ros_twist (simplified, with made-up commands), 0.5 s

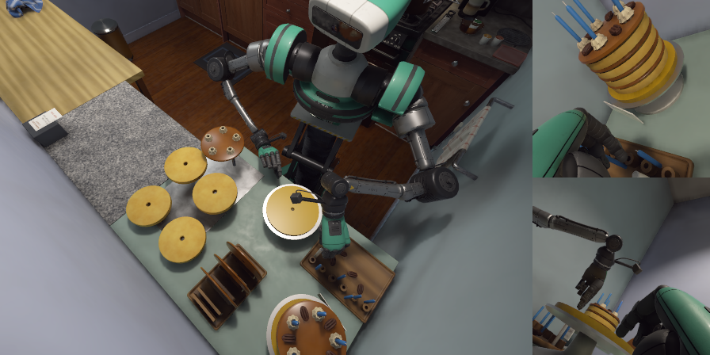R 344 -45 73, 63 69 -36, 24 26 93, 16, tips 15 25 125, 15 68 126, 6 43 74, -10 40 66, -22 39 60. L 541 210 141, 5 6 -100, -82 -56 -7, 10, tips 15 -29 124, 15 -65 125, 6 -43 75, -9 -40 66, -21 -39 60. Base. Camera 790 142 887, -44 -24 -87, -50 87 1

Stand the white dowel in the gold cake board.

right_twist: {linear: {x: 0.000, y: 0.000, z: 0.000}, angular: {x: 0.00, y: 0.00, z: 0.00}}
right_gripper: {position: 0.016}
right_thumb: {thumb_x: 0.000, thumb_y: 0.000, thumb_z: 0.000}
right_index: {index_x: 0.000, index_y: 0.000, index_z: 0.000}
right_middle: {middle_x: 0.000, middle_y: 0.000, middle_z: 0.000}
right_ring: {ring_x: 0.000, ring_y: 0.000, ring_z: 0.000}
right_little: {little_x: 0.000, little_y: 0.000, little_z: 0.000}
left_twist: {linear: {x: -0.001, y: 0.002, z: -0.063}, angular: {x: 0.02, y: 0.00, z: 0.00}}
left_gripper: {position: 0.003}
left_thumb: {thumb_x: 0.000, thumb_y: -0.010, thumb_z: 0.000}
left_index: {index_x: 0.000, index_y: 0.008, index_z: 0.000}
left_middle: {middle_x: 0.000, middle_y: 0.000, middle_z: 0.000}
left_ring: {ring_x: 0.000, ring_y: 0.000, ring_z: 0.000}
left_little: {little_x: 0.000, little_y: 0.000, little_z: 0.000}
cmd_vel: {linear: {x: 0.000, y: 0.000}, angular: {z: 0.000}}
